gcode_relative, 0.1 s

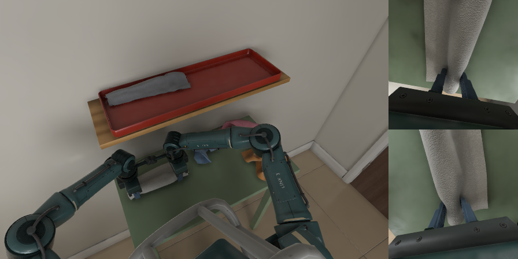R 522 -100 19, 0 0 -100, 100 1 0, 35. L 523 77 21, 0 1 -100, -100 0 0, 33. Base. Camera 53 44 836, 60 -29 -75, -44 -90 -1

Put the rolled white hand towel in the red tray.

T1 G91 G1 X-0.1 Y0.0 Z0.8 A0.0 B0.0 C0.0 S29.2
T2 G91 G1 X-0.1 Y0.0 Z1.2 A0.0 B0.0 C0.0 S27.7
